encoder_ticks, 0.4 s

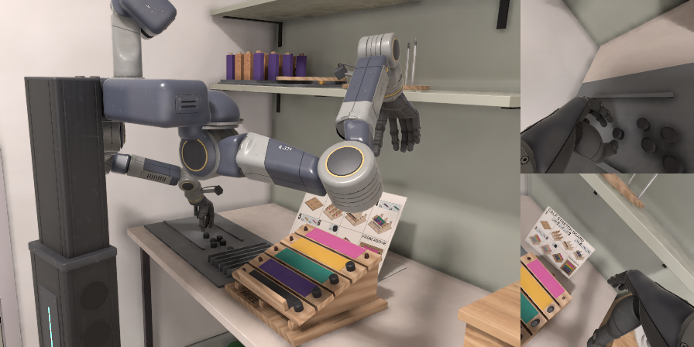R joints 82 91 -45 93 86 -98 10, 430 -425 453, 0 0 -100, 100 0 0, 96, tips 15 -12 123, 21 106 124, 4 106 125, -13 107 122, -28 104 102. L joints 61 66 -106 86 29 -58 73, 543 326 56, 0 0 -100, -90 -43 0, 32, tips 15 -24 124, 24 -70 125, 7 -70 125, -10 -40 66, -22 -39 60. Torso joints 620. Base. Camera -504 -848 604, 74 64 -21, 66 -75 2
2978,3082,1534,3104,3029,930,2156,96,15,-12,123,21,106,124,4,106,125,-13,107,122,-28,104,102,2743,2795,837,3026,2377,1393,2883,32,15,-24,124,24,-70,125,7,-70,125,-10,-40,66,-22,-39,60,620,0,0,2048

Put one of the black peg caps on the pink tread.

2978,3083,1534,3104,3029,929,2156,96,15,-12,123,21,106,124,4,106,125,-13,107,122,-28,104,102,2742,2790,832,3023,2367,1398,2890,31,15,-23,124,24,-70,125,7,-70,125,-10,-40,66,-21,-39,59,620,0,0,2048
